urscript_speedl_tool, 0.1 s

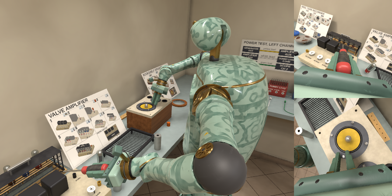R 51 571 1242, -33 89 -30, -65 1 76, 17. L -179 506 554, -92 30 26, 27 -1 96, 29. Base. Camera 735, 0 40 92, 100 0 0

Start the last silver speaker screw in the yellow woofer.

speedl(in_tool([0.035, 0.011, -0.090, 0.00, 0.00, 0.00]), a=5) # right
rq_move(203) # right
speedl(in_tool([0.000, 0.000, 0.000, 0.00, 0.00, 0.00]), a=5) # left
rq_move(254) # left
set_base([0.000, 0.000, 0.00])
